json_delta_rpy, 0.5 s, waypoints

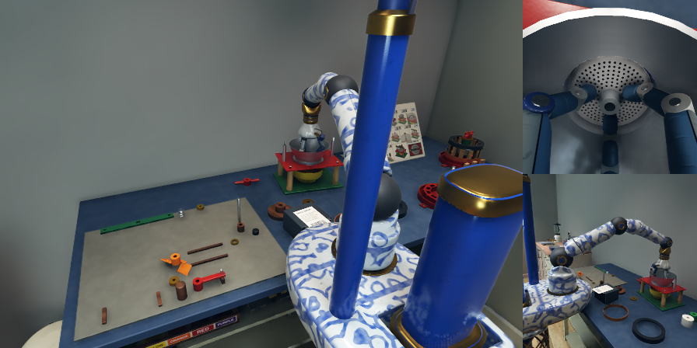R 642 -178 125, 0 -1 -100, 50 86 -1, 33, tips 0 -25 146, 21 12 146, -21 13 146. Base. Camera -413 479 686, 82 -34 -47, -39 -92 0

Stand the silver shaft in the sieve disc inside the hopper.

{"arm": {"position": {"x": -3.9, "y": 6.6, "z": 52.8}, "grip": 0.24, "thumb": {"thumb_x": 0.0, "thumb_y": 0.0, "thumb_z": 0.6}, "index": {"index_x": 0.7, "index_y": -0.4, "index_z": 0.2}, "middle": {"middle_x": -1.6, "middle_y": 0.5, "middle_z": 0.4}}, "base": {"forward": 0.0, "left": 0.2, "turn_left": 0.0}}
